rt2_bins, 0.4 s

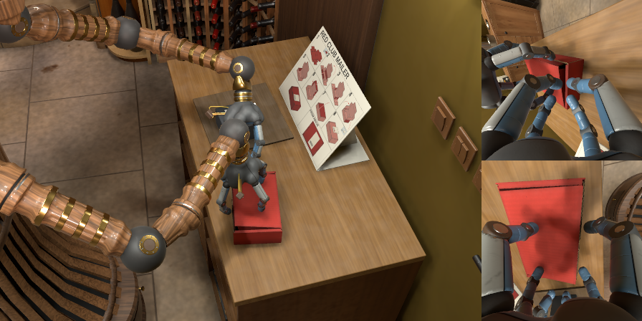R 712 0 889, 9 1 -100, -69 73 -6, 126, tips 0 -72 179, 72 -3 178, -2 73 178, -74 0 179. L 723 128 912, 0 -72 -69, -70 49 -51, 38, tips 0 27 179, 19 8 176, 0 -30 179, -28 0 179. Base. Camera 661 -1065 2329, 3 64 -77, 100 -4 0

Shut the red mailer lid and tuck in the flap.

0 126 128 122 128 133 129 71 128 124 128 132 129 128 130 131 128 121 128 128 132 171 174 105 127 148 229 128 122 125 121 126 124 128 139 123 137 128 123 128 128 128
